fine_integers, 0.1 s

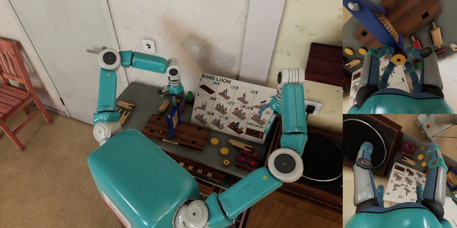R 525 -247 359, 0 0 -100, 1 100 0, 126, tips 0 -73 123, 72 0 123, 0 72 123, -72 0 123. L 452 254 205, 0 0 -100, -55 83 0, 37, tips 0 25 123, 25 0 123, 0 -26 123, -25 0 123. Base. Camera -191 -486 1125, 44 54 -72, 72 -69 -8
52461,-24742,35861,89,31387,24,12610,0,-7258,12320,7239,0,12327,0,7240,12327,-7239,0,12327,45195,25378,20537,9027,-30062,19,3719,0,2507,12287,2496,0,12312,0,-2552,12331,-2470,0,12278,0,0,0

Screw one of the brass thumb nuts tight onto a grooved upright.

52463,-24745,35864,89,31384,26,12610,0,-7253,12323,7235,0,12329,0,7235,12329,-7235,0,12329,45165,25321,20590,8827,-30111,14,2815,0,1857,12288,2046,0,12312,0,-2052,12331,-2120,0,12278,1,0,0
